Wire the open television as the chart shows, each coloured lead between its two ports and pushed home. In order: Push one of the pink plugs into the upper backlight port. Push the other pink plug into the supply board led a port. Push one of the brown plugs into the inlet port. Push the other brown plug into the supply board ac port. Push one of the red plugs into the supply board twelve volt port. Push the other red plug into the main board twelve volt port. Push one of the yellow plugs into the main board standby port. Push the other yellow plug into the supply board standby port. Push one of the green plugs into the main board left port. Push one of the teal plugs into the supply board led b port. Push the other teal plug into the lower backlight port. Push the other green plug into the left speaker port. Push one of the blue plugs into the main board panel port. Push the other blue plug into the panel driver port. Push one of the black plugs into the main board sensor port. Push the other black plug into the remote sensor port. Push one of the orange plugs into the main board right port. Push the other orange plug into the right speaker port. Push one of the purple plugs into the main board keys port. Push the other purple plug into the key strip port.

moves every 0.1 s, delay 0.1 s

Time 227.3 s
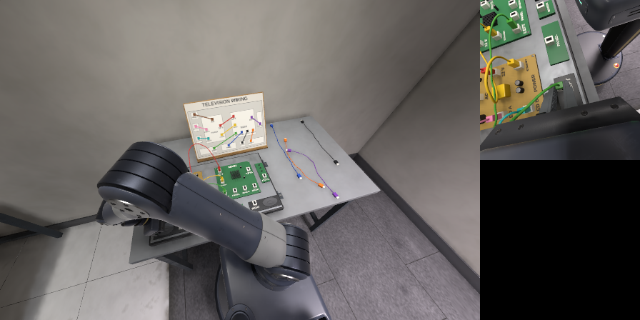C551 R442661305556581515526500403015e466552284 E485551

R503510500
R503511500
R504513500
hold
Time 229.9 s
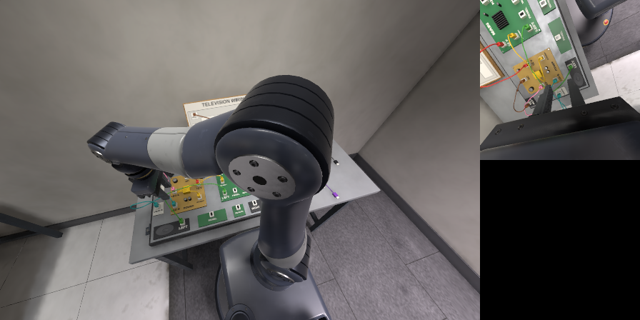C551 R444614315505600504509504401031e513526279 E485551

R538493543496518513500
R539498544497519513500
R540500545499519512500
R540500545500519512500
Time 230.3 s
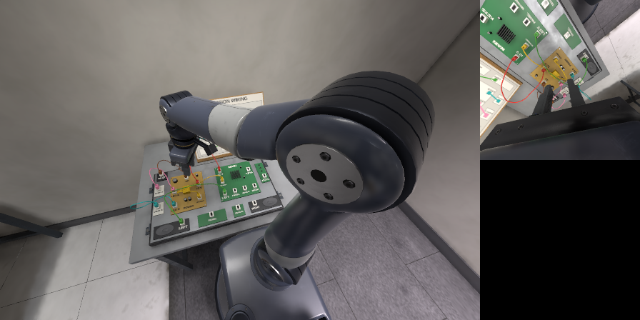C551 R460610333482598499483496402031e526524276 E485551

R540500546501519512500
R540500546503518511500
R540501547504518511500
R540501548505518510500
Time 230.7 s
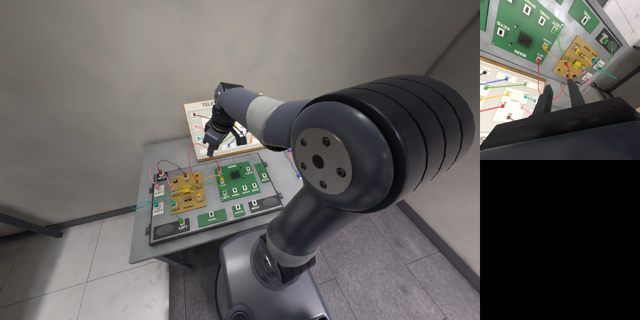C551 R478610353465593508457492410031e528524276 E485551

R541501549506517510500
R542501549507516509500
R542501549508516508500
R541501549509515507500
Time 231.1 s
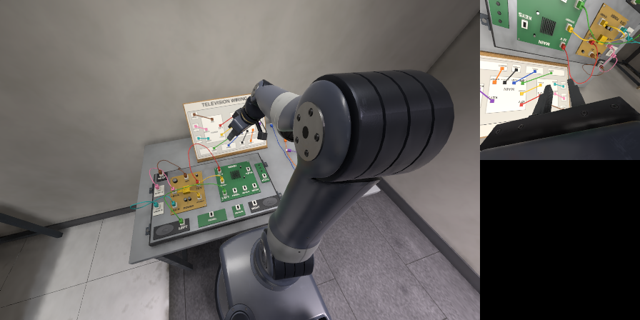C551 R496610374455585526437490423031e529525283 E485551

R542501550509514506500
R541501549510513505500
R541501550511512504500
R541500550511511503500
